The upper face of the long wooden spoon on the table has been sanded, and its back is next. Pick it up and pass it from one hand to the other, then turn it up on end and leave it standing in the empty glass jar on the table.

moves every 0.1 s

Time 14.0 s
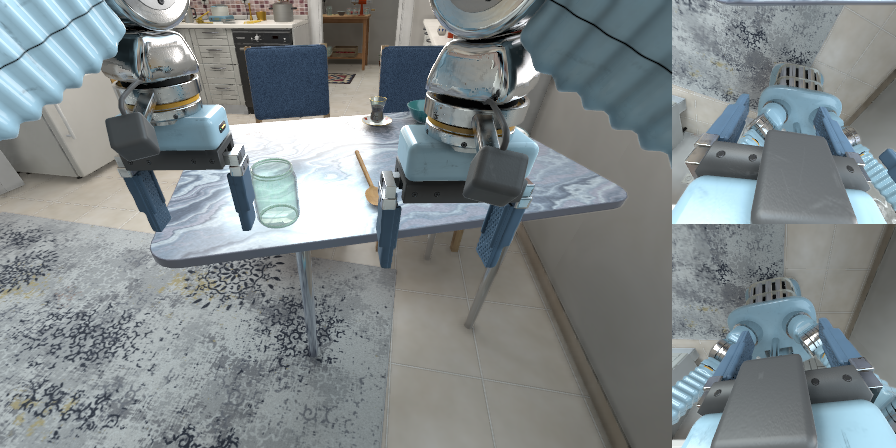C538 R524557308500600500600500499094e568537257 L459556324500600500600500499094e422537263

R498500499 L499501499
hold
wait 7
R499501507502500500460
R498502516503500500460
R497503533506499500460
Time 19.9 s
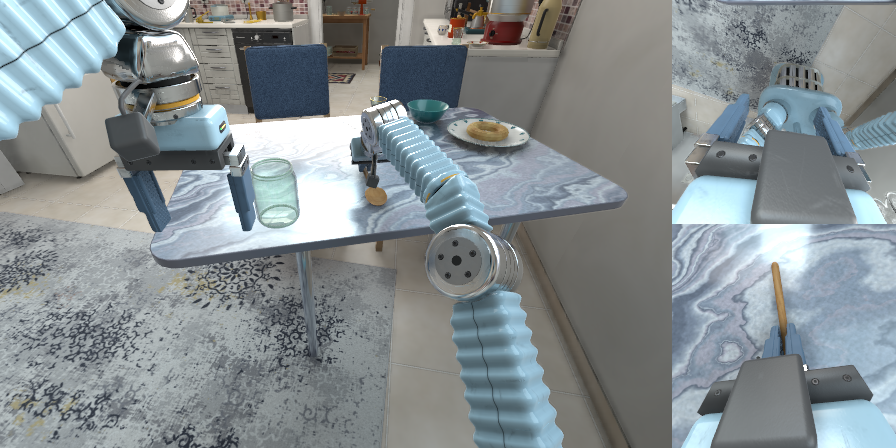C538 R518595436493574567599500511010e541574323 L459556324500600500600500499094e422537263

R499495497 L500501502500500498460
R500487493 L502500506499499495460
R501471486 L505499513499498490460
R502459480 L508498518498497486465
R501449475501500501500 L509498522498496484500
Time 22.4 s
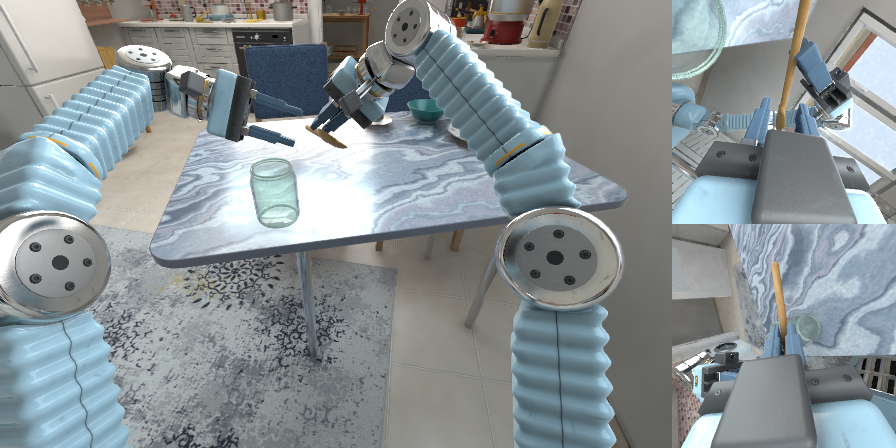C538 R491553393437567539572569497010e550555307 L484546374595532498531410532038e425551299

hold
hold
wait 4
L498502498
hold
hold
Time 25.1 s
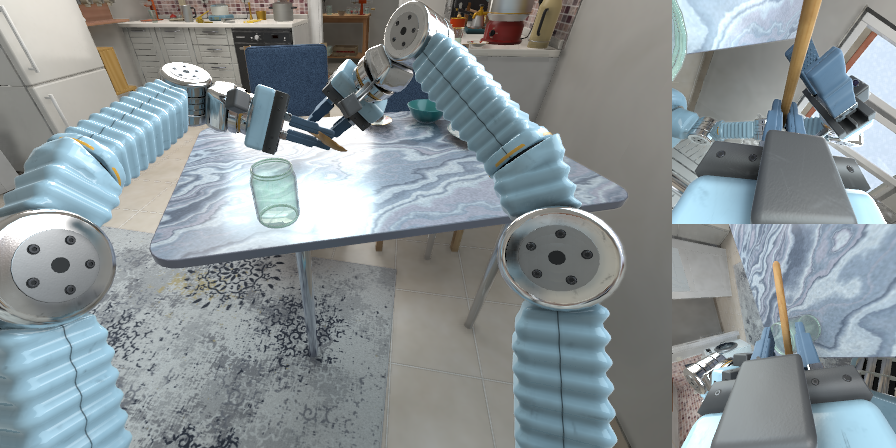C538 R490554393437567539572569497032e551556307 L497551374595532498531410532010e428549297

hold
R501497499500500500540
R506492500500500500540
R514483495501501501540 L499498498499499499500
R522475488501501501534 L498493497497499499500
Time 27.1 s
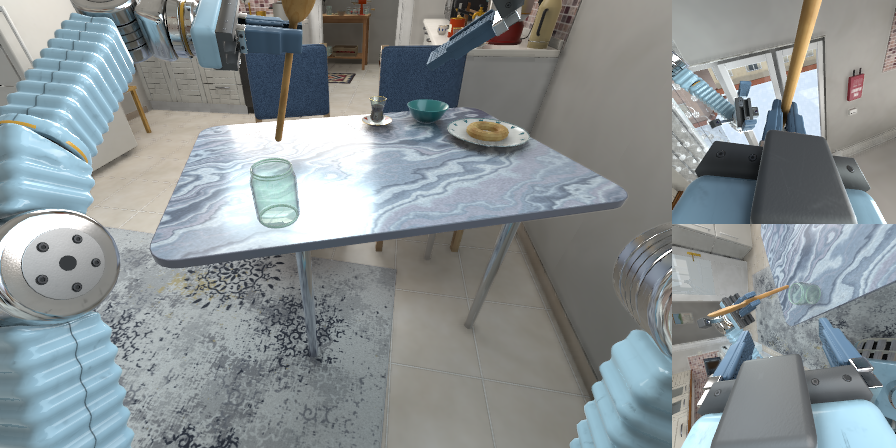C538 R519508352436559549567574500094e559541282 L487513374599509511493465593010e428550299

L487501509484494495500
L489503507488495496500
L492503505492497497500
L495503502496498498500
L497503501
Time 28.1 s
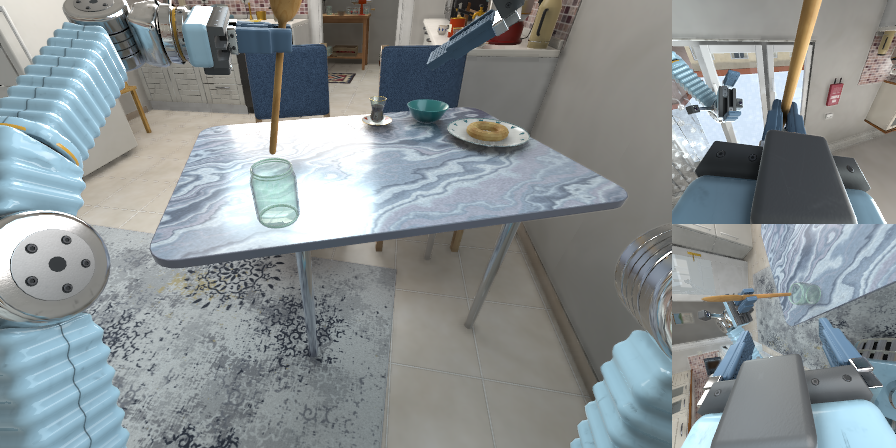C538 R519508352436558549567574500094e560541282 L484514377599506516485482597010e426550298

L499505500
L499513501499500501500
L498525503498500502500
L498539506496501504500
L498550508495501504500
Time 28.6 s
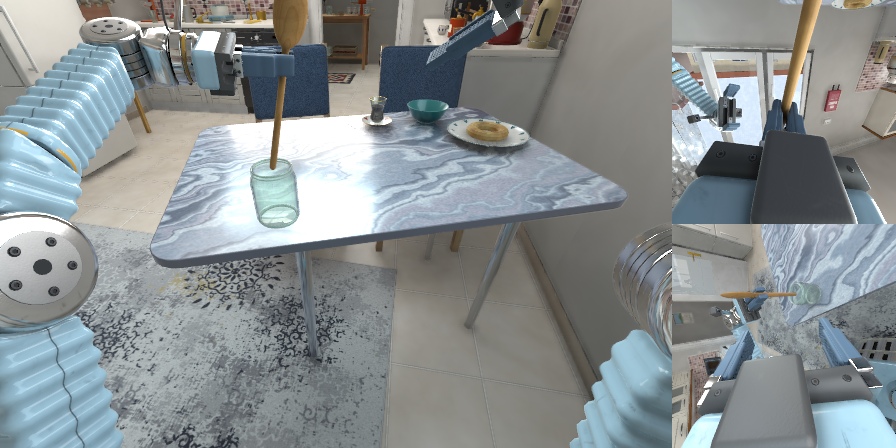C538 R519508353436558549567574500094e560541282 L484525380598510515487485598010e424549296

L498555509495501505500
L498552508495501505500
L499547508496501505500e507502506
L499538506496501503500
L499528504497500502500
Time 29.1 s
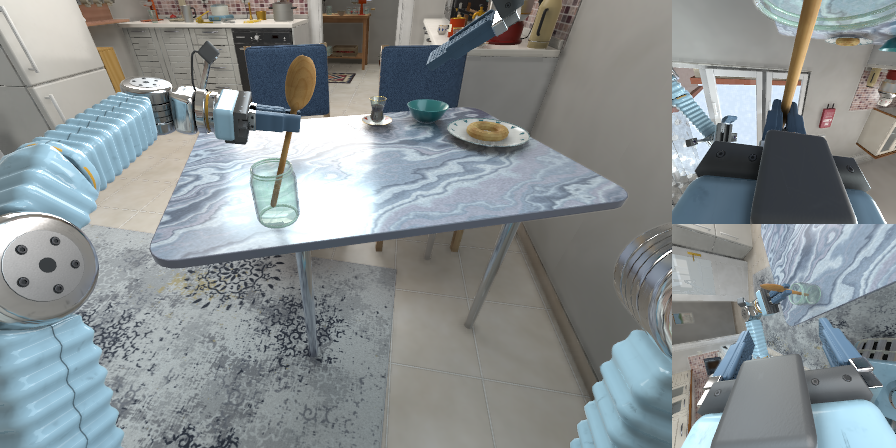C538 R519508353436558549567574500094e560541282 L484547384598517512489491599010e423550297

L498519502498500502500
L498512501
L499507500
hold
hold
hold
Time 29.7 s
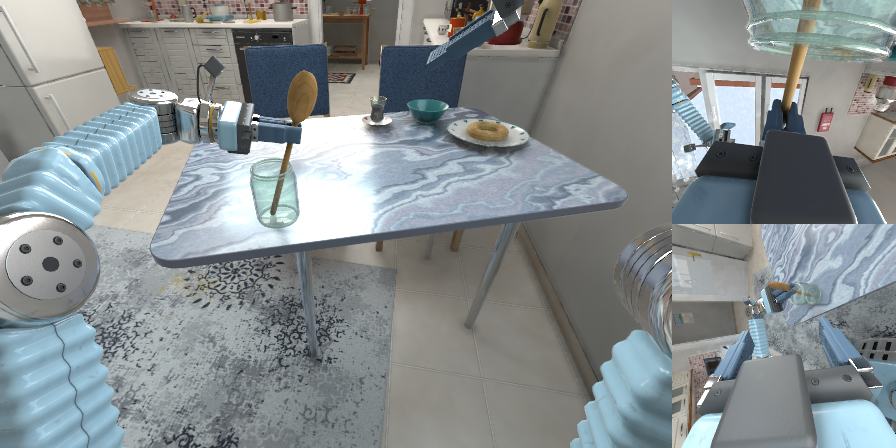C538 R519508353436558549567574500094e560541282 L483551384597519512489492599010e423550297

L499500499500500500526
hold
hold
hold
L496500499500500500540
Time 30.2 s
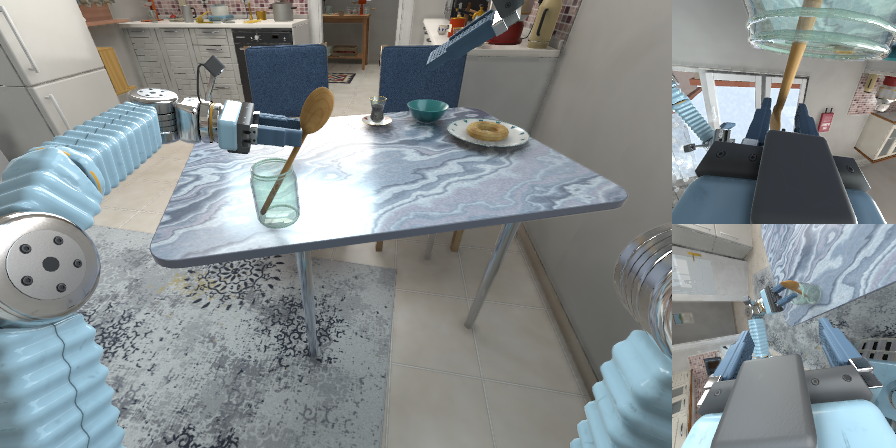C538 R519508353436558549567574500094e560541282 L483551384597519512489492599036e423550297

L490498498500500500540
L480495497500500500540
L468491495500500500530
L459489494
L453487493
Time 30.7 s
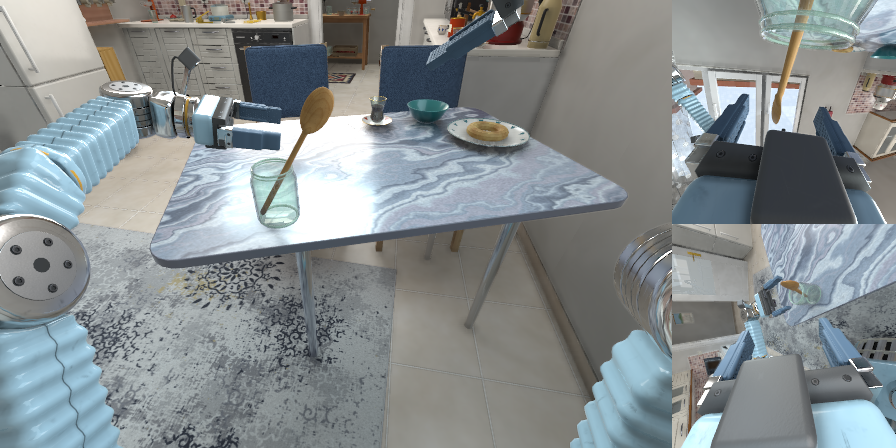C538 R519508353436558549567574500094e560541282 L473548383597519513489492599094e420551297

L455487493
L458488493
L467491495
L477494497
L487497498
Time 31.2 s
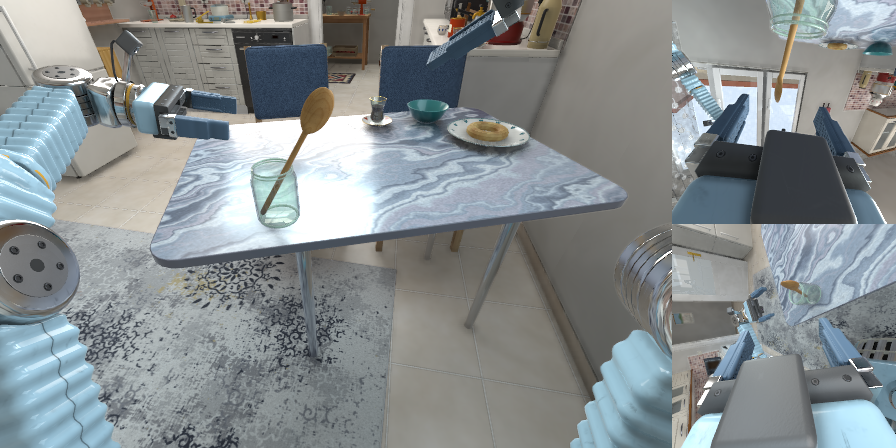C538 R519508353436558549567574500094e560541282 L455542381597519513489493599094e415554299

hold
hold
hold
hold
hold
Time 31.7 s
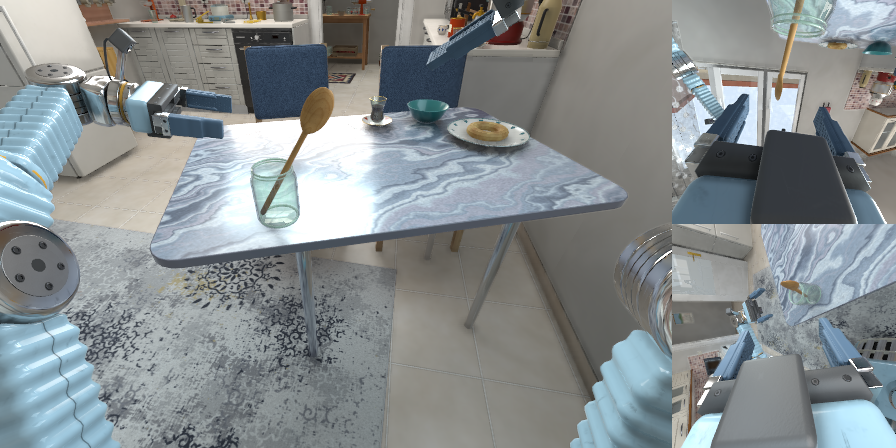C538 R519508353436558549567574500094e560541282 L454542381597519512489492599094e415555299

hold
hold
hold
hold
hold
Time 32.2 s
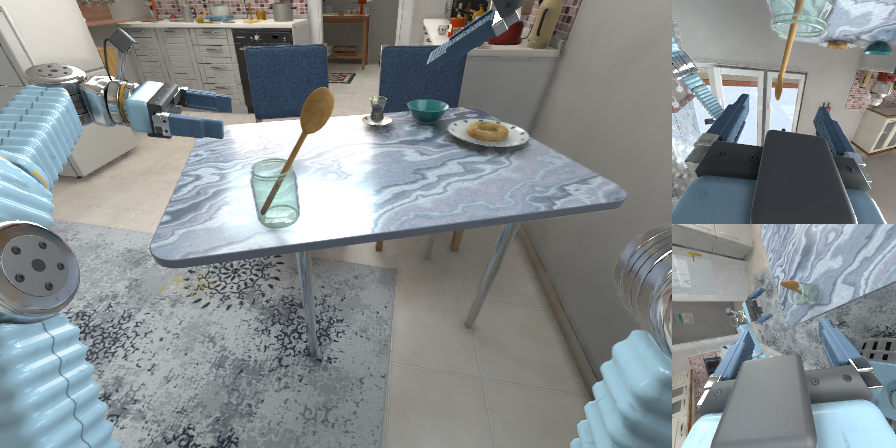C538 R519508353436558549567574500094e560541282 L454542381597519512489492599094e415555299

done
